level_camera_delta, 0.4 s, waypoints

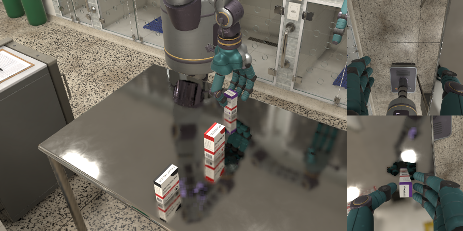R 164 864 1169, 5 100 4, 76 -6 64, 49, tips 0 -40 232, 37 37 235, 0 37 235, -37 37 235. L 625 665 1317, 0 100 0, -61 0 -79, 202, tips 0 120 232, 37 -117 234, 0 -117 234, -37 -117 234. Camera 1849, -5 63 78, 100 7 0

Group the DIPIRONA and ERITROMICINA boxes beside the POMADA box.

R500500500500500500474t500512500i500486500m500486500r500486500 L500500500500500500500
